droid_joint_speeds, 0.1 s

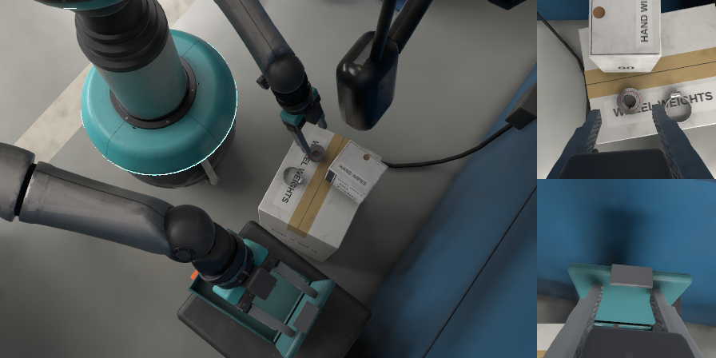R joints 81 -8 -113 61 -122 25 -135, 517 235 697, 46 56 -69, 77 -63 1, 52. L joints -29 -7 26 99 -3 -51 26, 165 336 420, 23 27 -94, 76 -64 0, 56. Torso joints 75. Camera 516 195 1473, -25 3 -97, 13 99 0

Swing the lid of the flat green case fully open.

[-0.09, -0.25, -0.04, -0.54, 0.62, -0.15, -0.62, 0.35, 0.00, 0.00, 0.00, 0.00, -0.01, 0.00, 0.00, 0.30, 0.000]
